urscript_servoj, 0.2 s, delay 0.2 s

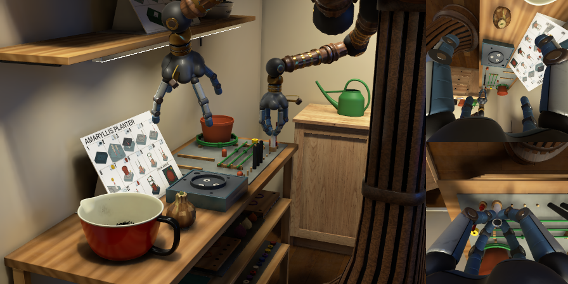R joints 70 67 -115 121 57 -82 6, 497 -277 99, 0 0 -100, 60 80 0, 15, tips 0 -17 179, 17 0 178, 0 18 179, -18 0 179. L joints 107 119 -111 119 136 -54 -130, 405 560 399, 13 -37 -92, 46 85 -28, 195, tips 0 110 179, 110 0 179, 0 -110 179, -110 0 179. Torso joints 494. Base. Camera -483 1939 775, 48 -83 -29, -86 -50 0
servoj([1.2185, 1.1668, -2.0114, 2.1130, 0.9957, -1.4361, 0.1030]) # right
rq_move(235) # right
set_thumb([0.000, -0.017, 0.179]) # right
set_index([0.017, 0.000, 0.178]) # right
set_middle([0.000, 0.018, 0.179]) # right
set_ring([-0.018, 0.000, 0.179]) # right
servoj([1.8674, 2.0795, -1.9317, 2.0739, 2.3705, -0.9464, -2.2623]) # left
rq_move(0) # left
set_thumb([0.000, 0.110, 0.179]) # left
set_index([0.110, 0.000, 0.179]) # left
set_middle([0.000, -0.110, 0.179]) # left
set_ring([-0.110, 0.000, 0.179]) # left
set_torso([0.494])
set_base([0.000, 0.000, 0.0000])

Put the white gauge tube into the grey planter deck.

servoj([1.2157, 1.1781, -1.9886, 2.1347, 1.0154, -1.4570, 0.1127]) # right
rq_move(254) # right
set_thumb([0.000, -0.002, 0.170]) # right
set_index([-0.001, 0.000, 0.167]) # right
set_middle([0.000, -0.004, 0.166]) # right
set_ring([0.003, 0.000, 0.166]) # right
set_thumb([0.000, 0.109, 0.179]) # left
set_middle([0.000, -0.109, 0.179]) # left
set_base([0.000, 0.000, 0.0002])
